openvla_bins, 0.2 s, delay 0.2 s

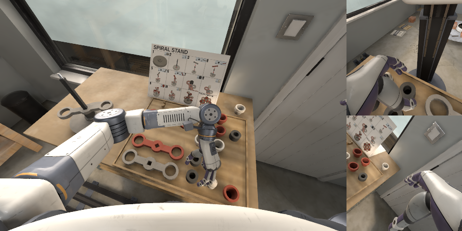R 450 10 303, 0 62 79, 0 -79 62, 96, tips 15 -12 123, 21 106 124, 4 106 125, -13 107 122, -28 104 102. L 77 207 486, -43 73 52, -52 -68 52, 68, tips 15 -5 124, 24 -88 126, 6 -88 125, -10 -40 66, -21 -39 60. Base. Head 0 52. Camera 594, 0 -62 -79

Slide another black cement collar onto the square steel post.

128 128 128 128 128 128 255 128 128 128 128 128 128 128 128 128 128 128 128 128 128 128 128 138 140 128 128 128 156 129 121 128 127 130 128 128 130 128 128 128 127 128 128 128 128 128 128 128 128
